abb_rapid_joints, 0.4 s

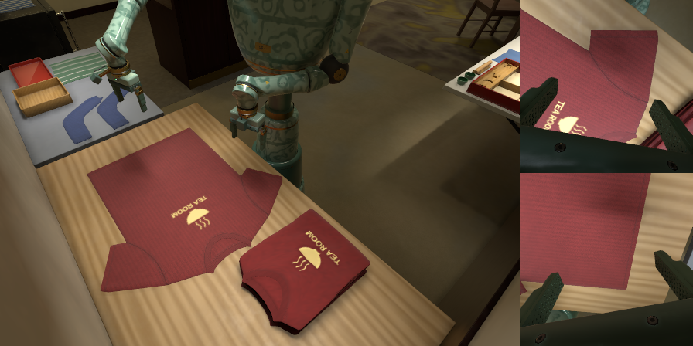R joints 38 54 -61 82 88 -85 49, 414 -391 307, 0 0 -100, 0 -100 0, 110. L joints 6 1 -44 86 40 -109 79, 284 28 224, 0 0 -100, 0 100 0, 110. Torso joints 689. Base. Camera 980 502 949, -58 -36 -73, -52 85 0
T_ROB_R: MoveAbsJ [38.5,54.2,-61.3,82.0,88.2,-84.7,49.1], vmax, fine, tool0;
T_ROB_R: g_MoveTo 110.0;
T_ROB_L: MoveAbsJ [6.4,1.0,-44.4,86.1,40.3,-109.3,79.4], vmax, fine, tool0;
T_ROB_L: g_MoveTo 110.0;
Set_torso [688.7];
Set_base [0.0,0.0,0.0];

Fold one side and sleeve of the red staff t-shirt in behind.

T_ROB_R: MoveAbsJ [38.5,54.2,-61.3,82.0,88.2,-84.7,49.2], vmax, fine, tool0;
T_ROB_L: MoveAbsJ [6.3,1.1,-44.4,86.1,40.3,-109.3,79.4], vmax, fine, tool0;
Set_base [0.0,0.0,-9.1];
